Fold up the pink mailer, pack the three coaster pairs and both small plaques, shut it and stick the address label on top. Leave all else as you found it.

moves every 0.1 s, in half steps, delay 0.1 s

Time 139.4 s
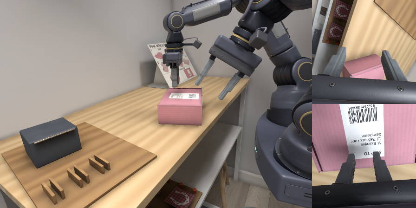C520 R514551442500600500475500403030e589474457 L530540376448585513418447521060e595477299

R492558496
R494560499
R500538500
R503518501 L503498501
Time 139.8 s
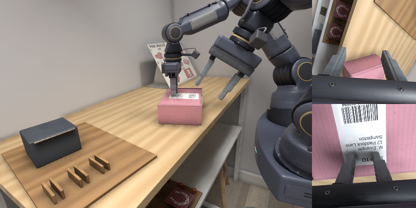C520 R513561441500600500475500403030e585477457 L530540376448585513418447521060e595477299

R503508501
R503496501
R509484499
R539484490
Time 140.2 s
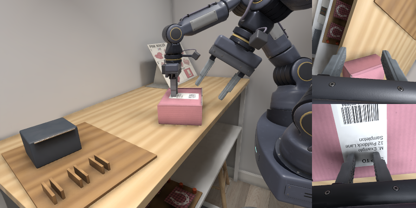C520 R513561441500600500475500403030e585476457 L529540376448585513418447521060e595477300

R565494482
R555512484
R521522495
R503518501
